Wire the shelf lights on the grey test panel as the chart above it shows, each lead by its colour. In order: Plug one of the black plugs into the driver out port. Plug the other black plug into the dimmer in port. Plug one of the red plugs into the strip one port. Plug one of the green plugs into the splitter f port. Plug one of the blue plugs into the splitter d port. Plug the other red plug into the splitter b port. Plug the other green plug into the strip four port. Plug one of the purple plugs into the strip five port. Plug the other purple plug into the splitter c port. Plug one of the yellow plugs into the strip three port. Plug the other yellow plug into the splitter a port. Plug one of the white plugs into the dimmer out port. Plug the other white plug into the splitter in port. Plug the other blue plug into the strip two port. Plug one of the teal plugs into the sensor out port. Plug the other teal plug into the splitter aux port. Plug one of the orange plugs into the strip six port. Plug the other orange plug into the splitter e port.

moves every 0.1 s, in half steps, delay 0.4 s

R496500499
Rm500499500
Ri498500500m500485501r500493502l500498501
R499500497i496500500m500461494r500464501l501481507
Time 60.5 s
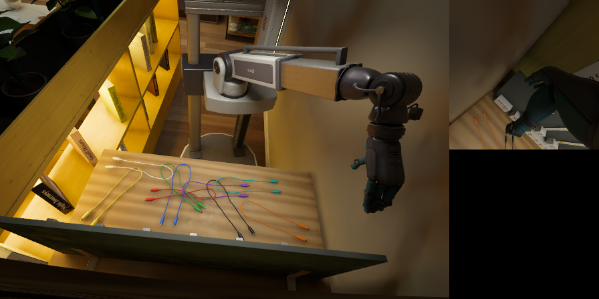C554 R598614311500600500512500401093t515490622i521603619m504605623r487605619l472601598e580576357

Ri495500500m501442477r501442485l504457503
Rm502448466r503438464l509439482
Rm502469470r504460461l509450468
Ri499500500m501488483r503482471l507473470
Rm501496493r501495487l503492483
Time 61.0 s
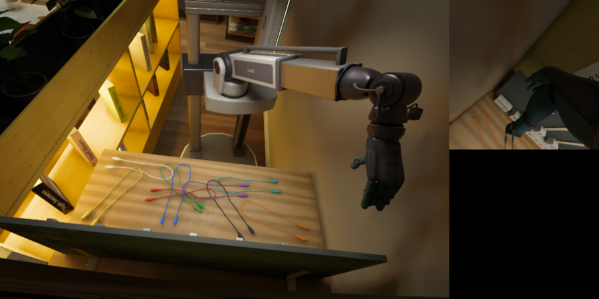C554 R598614311500600500512500401086t515490622i519603619m504579622r487585623l472591603e580576357

hold
R497494497r500500498
R497480497r500500498l501500498e501480498
R498464499e500464500
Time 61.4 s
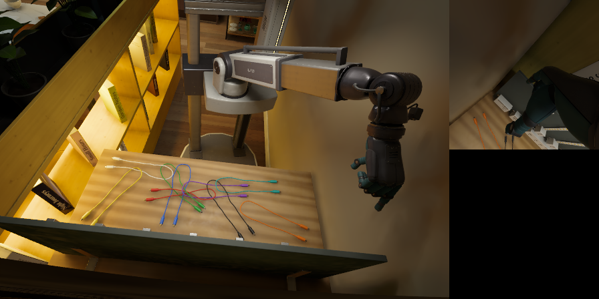C554 R598614311500600500512500401065t515490622i516603619m506537589r491532582l481534575e580576357

R498454499l501500499e500454500
R496452499e500452500
R497454497e500454500
R499464497e501464498
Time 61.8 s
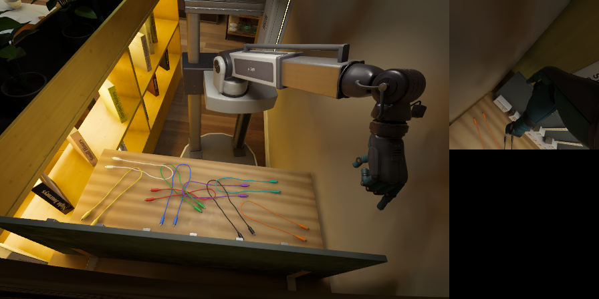C554 R598610311500600500512500401064t515490622i516603619m506536587r491532579l481533571e580574357

R498482499
hold
hold
hold
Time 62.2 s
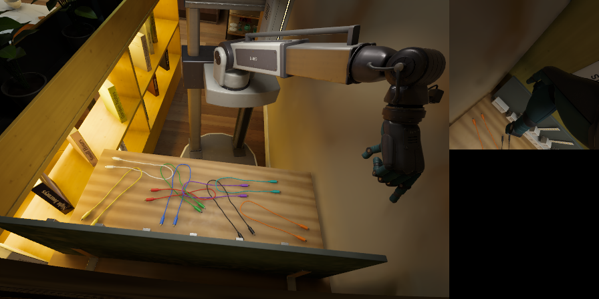C554 R598600311500600500512500401064t515490622i516603619m506536587r491532578l482532571e580563357

R497498497
Rt500501500
R490500499t500504500i500496501
R481502500t500508500i500493502
R461506502501500498500t500510500i499491503
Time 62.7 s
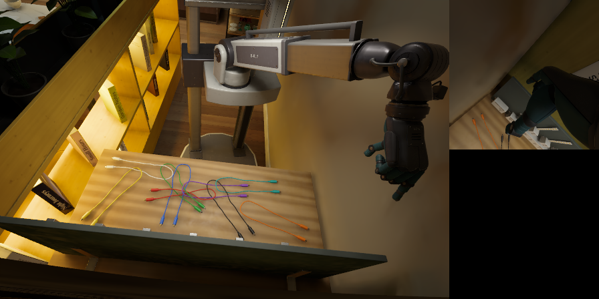C554 R598599311500600500512500401064t515490622i516603619m506536587r491532578l482532571e580561358

R442514504t500511499i499492502
R423526508501502496500t500510495i499492500
R412538510502502494500t500511488i500491493
R408548511503502492500t500510487i500490488
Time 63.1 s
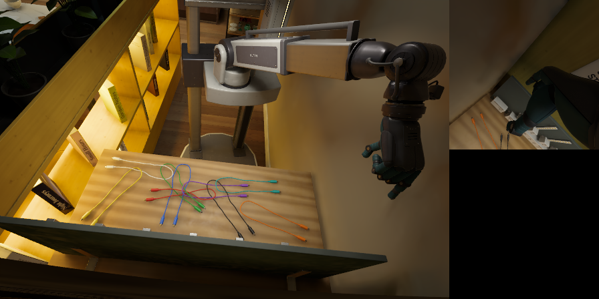C554 R595599311500600500512500401056t515496622i516598620m506536587r491532578l482532571e579561358

R408552509503502492500t501510489i502490485
R410556510502502494500t501509493i502490489
R413558513500502494500t502510495i502490494
R413558513501502492500t501510497i501490498
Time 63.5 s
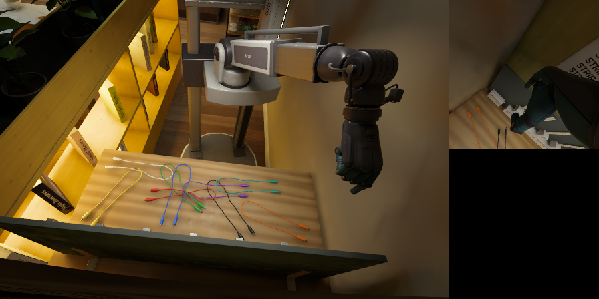C554 R578606314504600501512500401036t515510615i515587619m506536587r491532578l482532571e564567360

R413558513503502492500t500504499i500495500
R414556511503504492500t500504499i500495500
R414558511503504492500i500496500
R413558513500502494500
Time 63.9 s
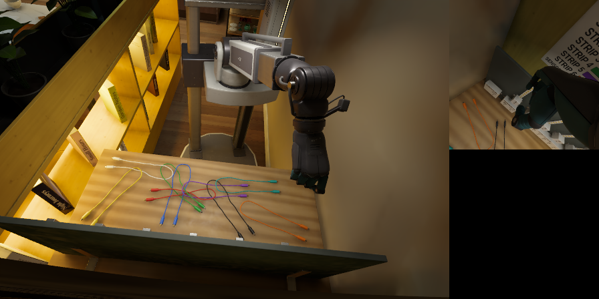C554 R559619317510599501510500401019t517521605i517574605m506536587r491532578l482532571e546578365

R415558514500502494500t500502500i500498500
R417558514503504492500t500501499i500496498m500500499r500500499
R415558515503504492500t500498500i500500499m500501500
R415558515500504494500t501500500i500501500
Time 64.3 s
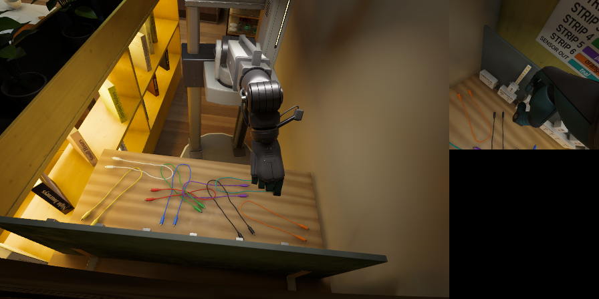C554 R541631320517599502508501400010t517527604i517568605m507536587r491532578l482532571e528590369

R416558516500504494500
R416558518502504494500
R416560518502504494500t500501500
R418560519500504494500m500499500
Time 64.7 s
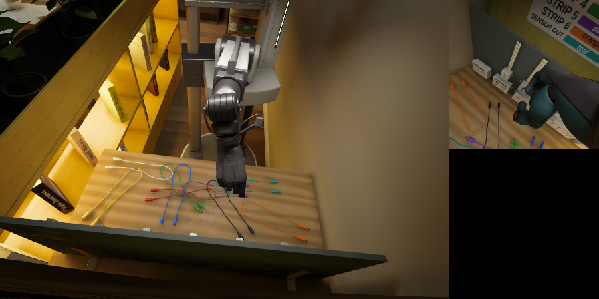C554 R522644324523597502506501400009t517527603i518566604m507536587r491532578l482532570e511601373

R417560521500504494500
R419560521500504494500
R418560523500506494500
R418560523502506494500
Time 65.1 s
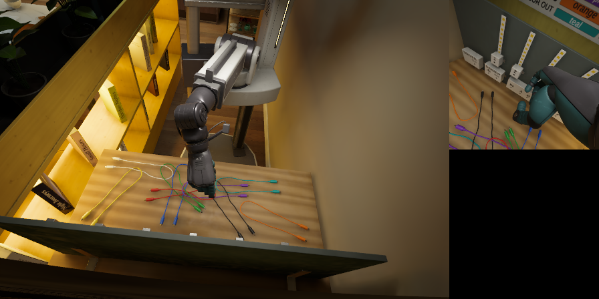C554 R504657328528596502503501400009t518528604i518567605m507537587r491532578l482532570e495612377

R420560524502506494500
R420560526500506494500
R420560526500506494500
R424558525500506494500
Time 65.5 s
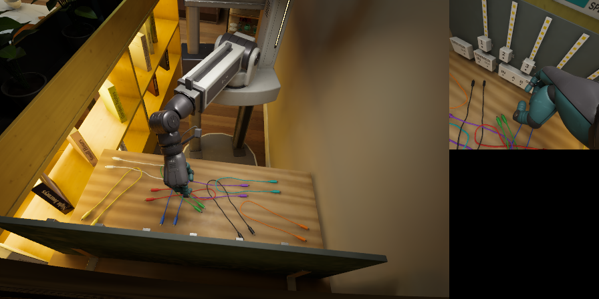C554 R486671333534594500500500400008t518528604i518567605m507536587r491532578l482532570e479624382

R428554524500506494500
R438548521499504496500
R450538517501504498500
R465526509501504498500
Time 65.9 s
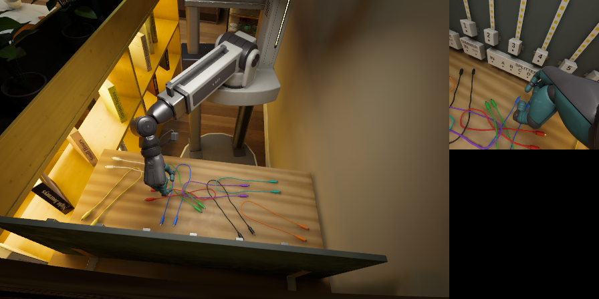C554 R468684339540592498495500400008t518528604i518567605m507536587r491532578l482532570e463636387

R479518506
R489508502
hold
hold
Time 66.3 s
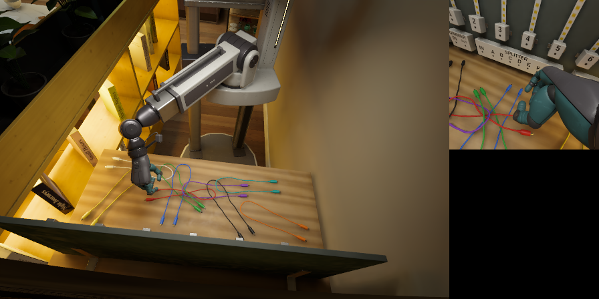C554 R456693344543590496492500400008t518528604i518567605m507536587r491532578l482532570e451645391

hold
hold
R501500496
R502500494
hold
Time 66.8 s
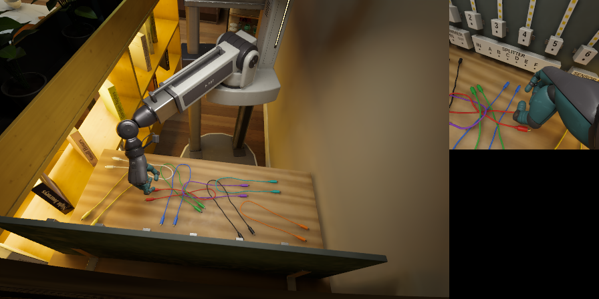C554 R453695345543590496491500400008t518528604i518567605m507536587r491532578l482532570e448647392

hold
R508502494500502500500
R519504487500506500500
R535508478500512500500
R551512469500518500500
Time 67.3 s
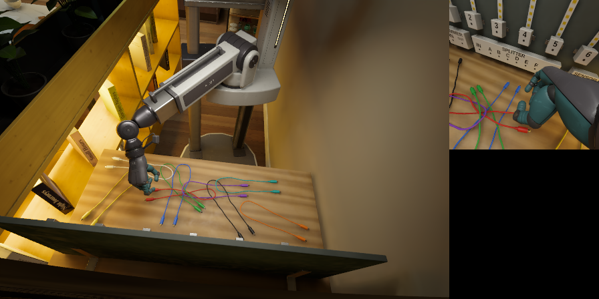C554 R454695344543590496491500400008t518528604i518567605m507536587r491532578l482532570e448647391

R567514459502522501500
R577516452502526501500
R580516451500528500500
R582516452500528500500
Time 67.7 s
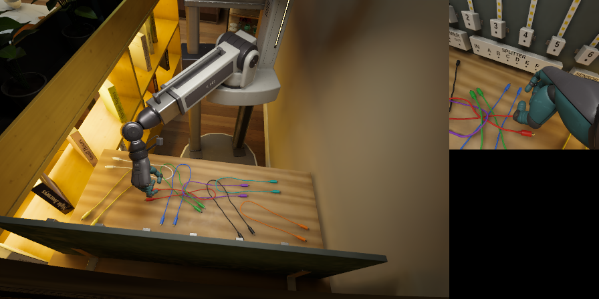C554 R458696342543590494487500401008t518528604i518567605m507536587r491532578l482532570e453648391

R581516453499526502500
R580514455499526502500
R577512459500526500500
R576512462499526497500
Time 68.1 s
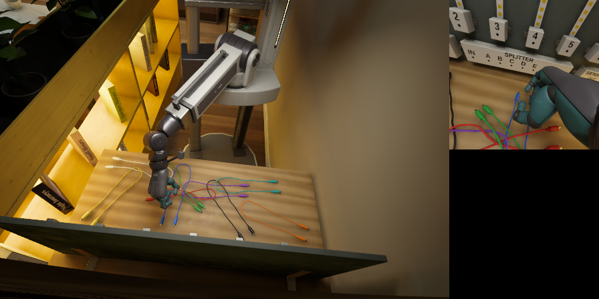C554 R473699332542590487468501405008t518528604i518567605m507536587r491532578l482532570e471650386

R574512468498524499500
R572510474500524500500
R571508477499524497500
R570508481499524497500
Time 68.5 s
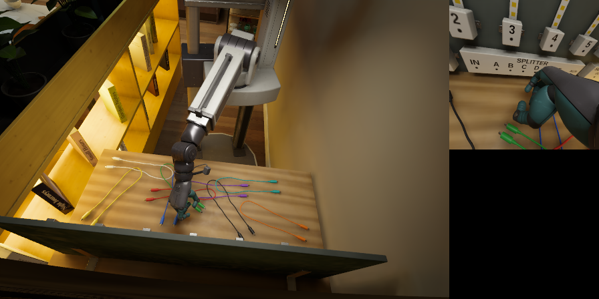C554 R491702322537591480450501413008t518528604i518567605m507536587r491532578l482532570e491652380

R569506490498524499500
R571504495498524499500
R572506499497524497500
R570508500497522497500
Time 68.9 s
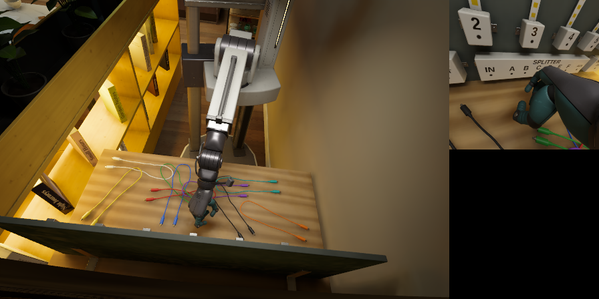C554 R507705316534590473435501424008t518528604i518567605m507536587r491532578l482532570e509654376

R558516498497518497500
R544522494498512499500
R526522492498506499500
R513518494
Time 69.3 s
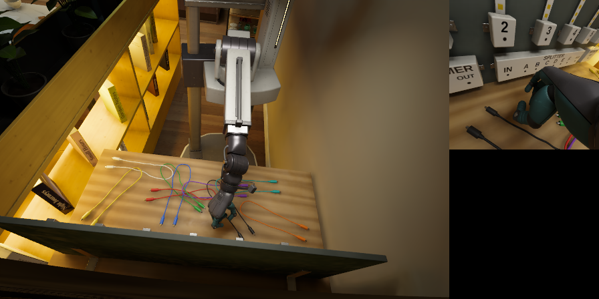C554 R523706314529589465422500437008t518528604i518567605m507536587r491532578l482532570e527656375

R503510497501500498500
hold
hold
hold
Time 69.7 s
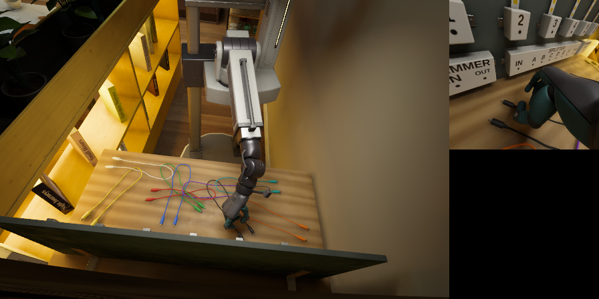C554 R533710313525588461416499445008t518528604i518567605m507536587r491532578l482532570e538659374

hold
hold
R496500499
hold
hold
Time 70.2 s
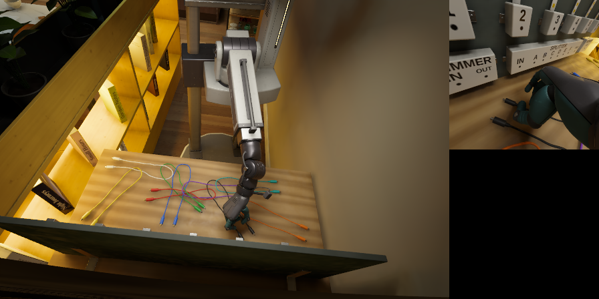C554 R533711313526588461416500445008t518528604i518567605m507536587r491532578l482532570e538660374

hold
R504518489500502500500
R510536478
R513544473
R513546475
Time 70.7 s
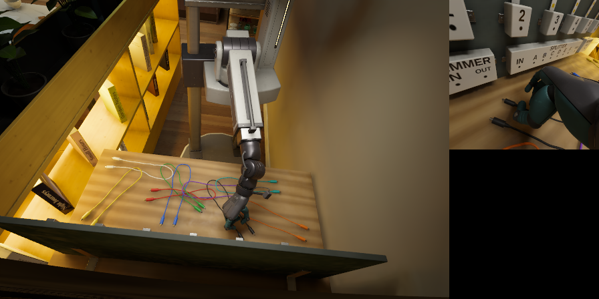C554 R533711313526588461416500445008t518528604i518567605m507536587r491532578l482532570e538660374

R511540479
R509532486
R504524493
R501518496
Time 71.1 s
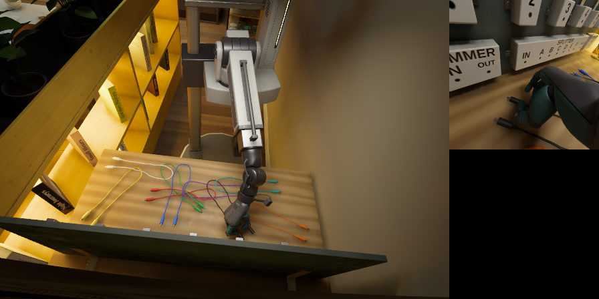C554 R535718309526588461416500446008t518528604i518567605m507536587r491532578l482532570e540666370

hold
hold
hold
Rt499501500i499500501
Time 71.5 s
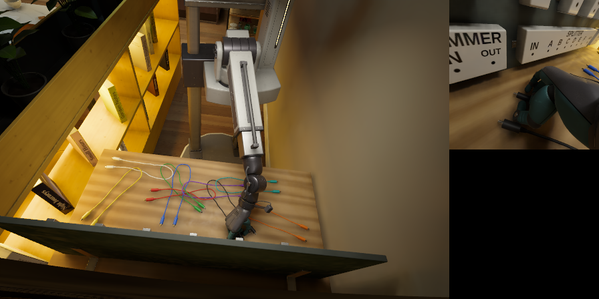C554 R537725306526588460416500446008t518529604i518567604m507536587r491532578l482532570e541672366

Rt500505501i500497501
hold
Ri500497501
Rt499502500i500496500
Ri500496500
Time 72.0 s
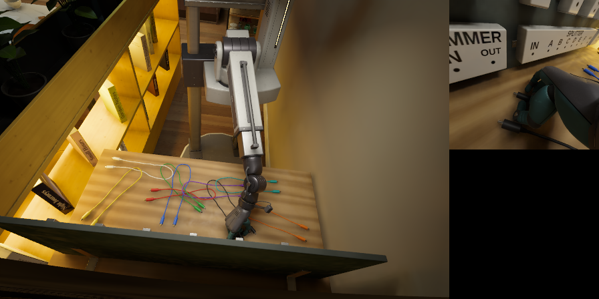C554 R537725306525588460416500446007t518529603i518567604m507536587r491532578l482532570e542673366

Rt499502500i500496500
Ri501496500
Rt499503501i501496500
Rt499500500i500499500
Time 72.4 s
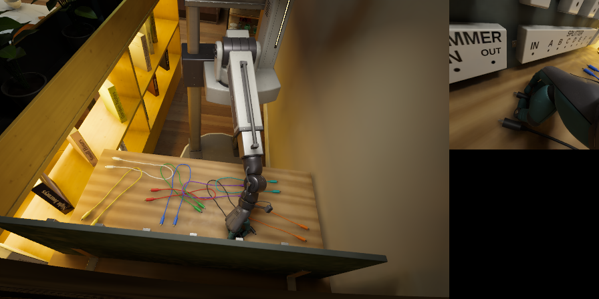C554 R537725306526588460416500446001t519533604i518562604m507536587r491532578l482532570e542673366

Rt500506497i501494496m500500498r500499498l501500499
Rt500513493i502488492m500498496r500499496l501499496
R498504499t501517490i503485489m500498496l502499496
R499498504500502500500t501518490i503484489m500498496r500499496l502499496
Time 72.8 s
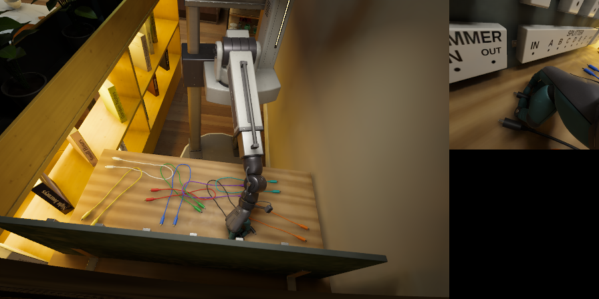C554 R537725306526588460416500446000t519534604i519559604m507536587r491532578l482532570e542673366

R499488510i502484489m500498496r500499496l502500496
R499470521t501516490i502486491m500498496r500499496l501499496
R499452529502502501500t501512493i502491495m500499496r500499496l501499496
R495432532502504501500t501508495i501494497m500499496r500499496l501499496
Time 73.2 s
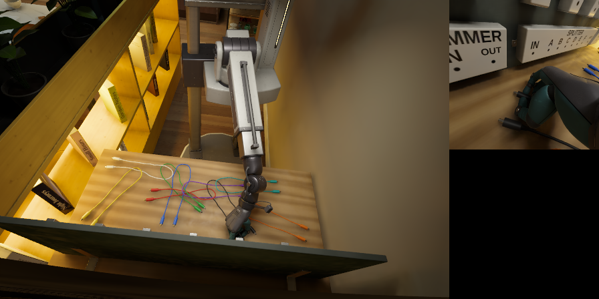C554 R537725306526588460416500446000t519536603i521557602m507534583r491531575l482531567e542673366

R493420533502506501500t501509494i502492496m500499496r500499496l501500496
R489414526504510501500t501511493i502490494m500499496r500499496
R485414514505514504500t501513492i502488492m500499496r500499496
R480414504507518504500t502514490i501486490m500500497r500500496l500501499
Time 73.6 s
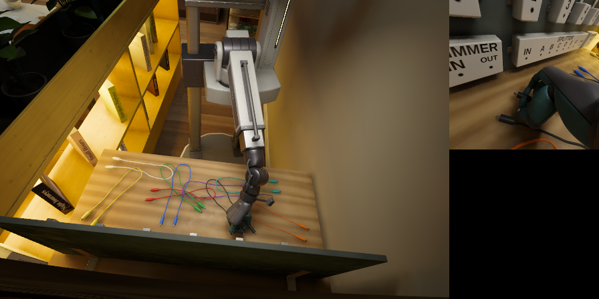C554 R537717312525589461415500447000t518536605i519557603m507532579r492529571l483530562e542667371

R477412499508518503500t503516489i501485490m500500497l500501499
R477412501506518502500t503518487i503484488m500501498r500500497
R475412504506518502500i503485489m500501498r500500497
R474412508506518502500m500501498
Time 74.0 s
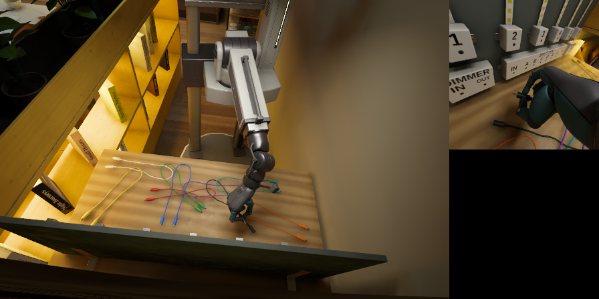C554 R534698317520590461411500455000t517536605i521557603m507531574r492528567l484530558e542651376

R473412510505516504500
R472412514505516504500
R471412516504516501500
R471414518504514501500
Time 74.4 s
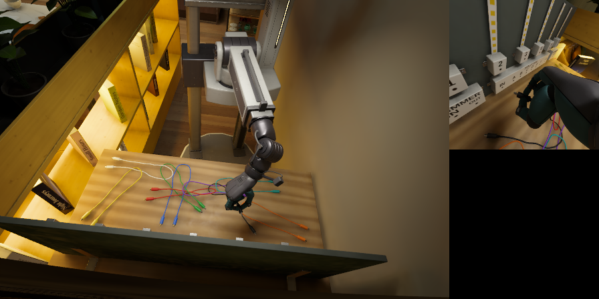C554 R529678318514592463405501468000t518536605i519556603m507532571r492528565l483531556e542634373

R471414522504514501500
R470414526504514501500
R470414528502512501500
R474414527502510501500
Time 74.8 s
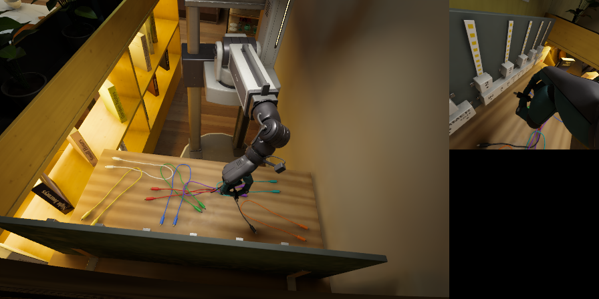C554 R523658322508593465402501479000t518536605i520556603m507533570r492528564l483531556e541618373

R478414526499508502500
R485410518497506501500
R492408512496504501500
R500406506494502500500
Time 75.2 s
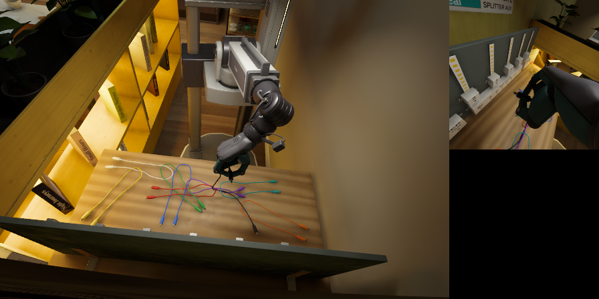C554 R517639329505594466401501488000t518537605i520556603m507533570r492528564l483531556e538602376

R509406499494500500500
R514408490494500500500
R515410480494500500500
R520414467492500499500
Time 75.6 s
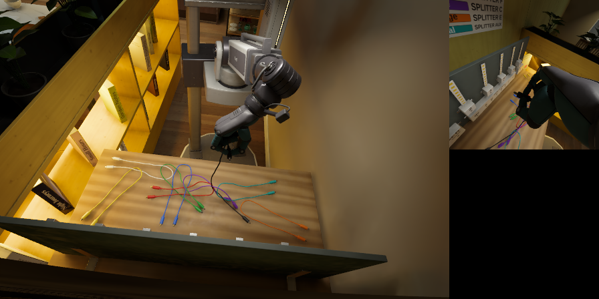C554 R514619334503593464400500492000t518537605i520556603m507533570r492528564l483531556e537587379

R524418453485500499500
R526420448481500500500
R530422449482500498500
R544434451484500499500
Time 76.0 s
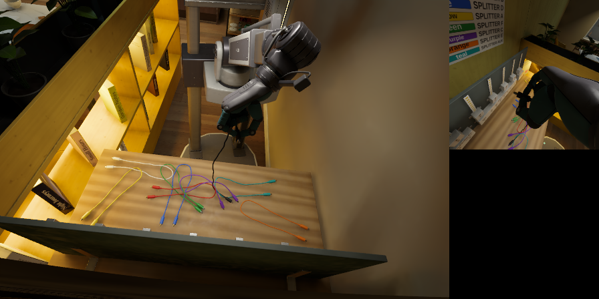C554 R517601332504591460400500492000t518537605i520556603m507533570r492528564l483531556e539570378

R558450454487500500500
R574474462492500499500
R584496471
R580522487
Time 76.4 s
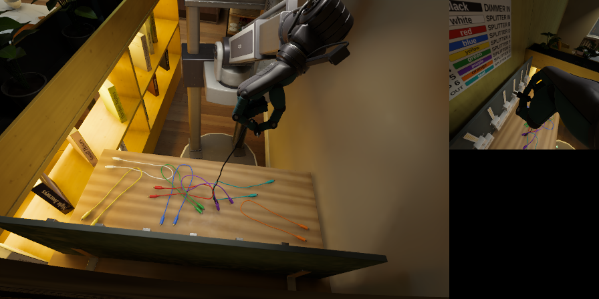C554 R524581320504585448400500492000t518537605i520556603m507533570r492528564l483531556e544556372

R570544500t502516489i503486490
R557564513t502514490i502488491
R544574519t502511492i502490493
R537580523t502513491i503488492
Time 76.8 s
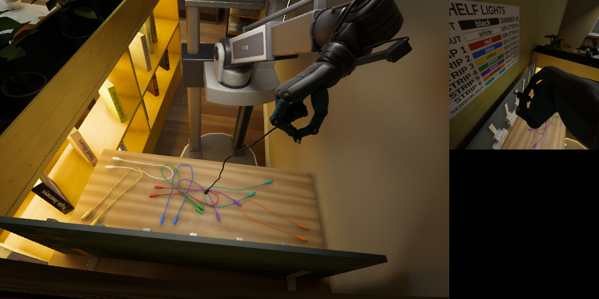C554 R539576313504583444400500493000t518537605i520556603m507533570r492528564l483531556e558551366

R535582520t502515490i503487491
R530586517t502517488i504485489
R527588515
R521590513
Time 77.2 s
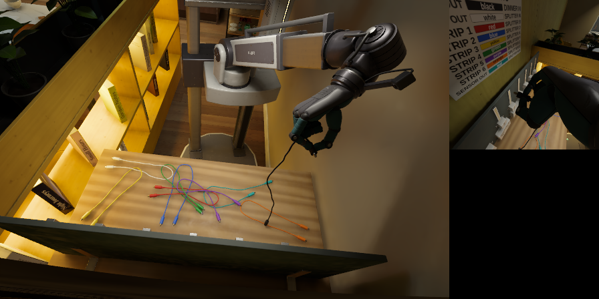C554 R554591316504582443400499493000t518536605i519557603m507533570r492528564l483531556e569563368

R514590513503502499500
R501590517504504499500
R487588521506506500500
R474588521509510499500
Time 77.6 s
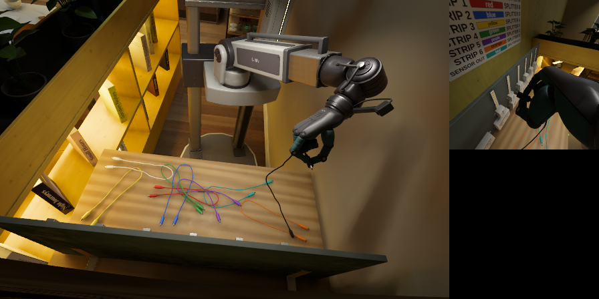C554 R561610321504582443400500493000t518536605i519556603m507532570r492528564l483531556e574579374

R467588523509512499500
R465588522509512499500
R466588520509512499500
R480588510508508501500
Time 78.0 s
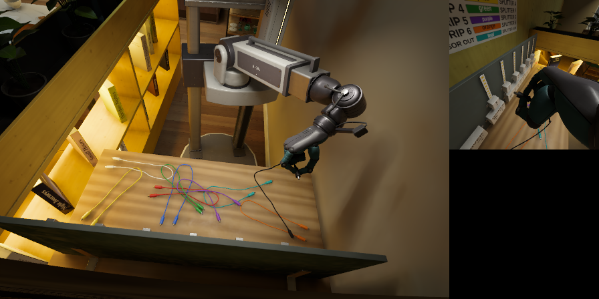C554 R560630325502584446400500496000t518536605i519556603m507532570r492528564l483531556e575596377

R494590498506506500500
R506590487
R515590482
R522588478501500498500
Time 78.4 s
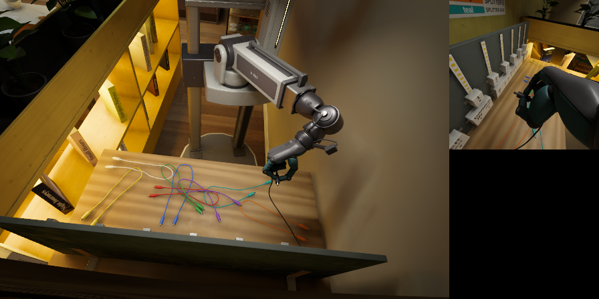C554 R553650330498587450400500505000t518536605i519556603m507532570r492528564l483531556e571611378

R525586475501500496500
R532582467501500492500
R541576461500500487500
R549568455500500481500
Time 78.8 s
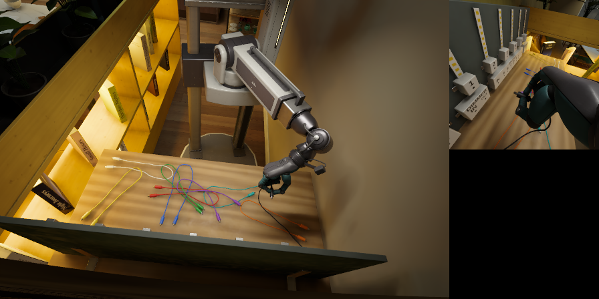C554 R555671328496588452400500507000t518536605i519556603m507532570r492528564l483531556e573627375

R555562451501498479500
R557562450501498477500
R557562450501500477500
R553560450501500479500
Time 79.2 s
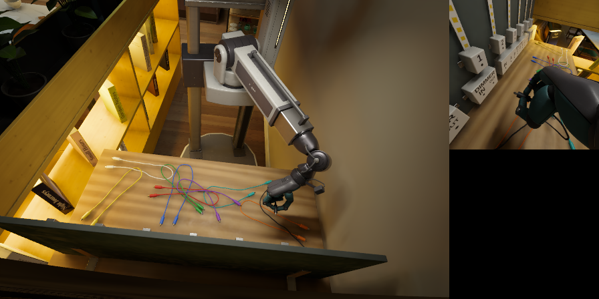C554 R564688320502588452401507508000t518536605i519556603m507532570r492528564l483531556e578640368

R546552450500498481500
R531538453499498485500
R515526456
R503514467
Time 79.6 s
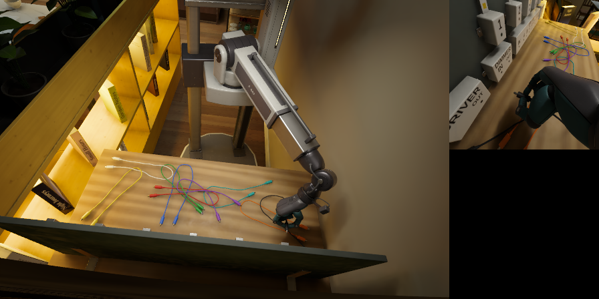C554 R577703309516586452403522508000t518536605i519556603m507532570r492528564l483531556e584649357

R499504478501500498500t501516489i503486490
R498500489t500511493i502490494m500500499r500500498l501500500
Rt500507495i502493496
hold
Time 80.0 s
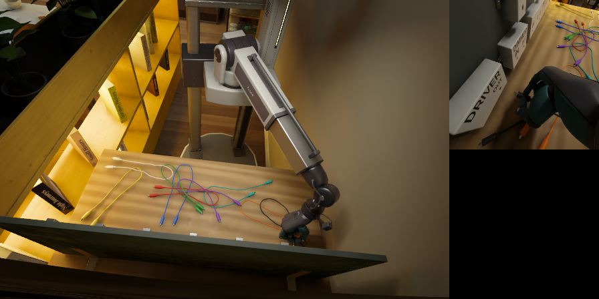C554 R584711299523584452405530507000t518536605i519556603m507532570r492528564l483531556e587656347

Rl500500501
hold
hold
hold
